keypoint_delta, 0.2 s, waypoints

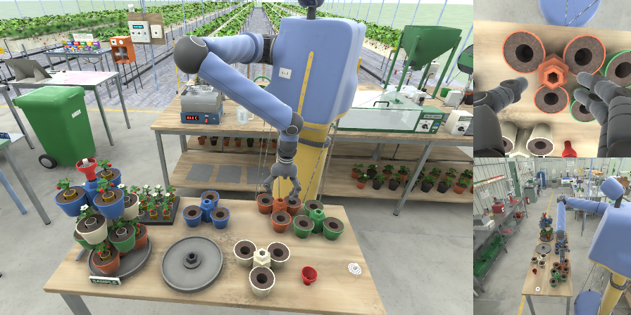R 207 750 860, 0 100 1, 100 0 -7, 75, tips 0 -50 177, 15 48 178, -15 48 178. Base. Camera 895, 0 54 84, 100 -1 0

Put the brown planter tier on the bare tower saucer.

R501507501496501499505501498t500500500i500500500m500500500 B500500500
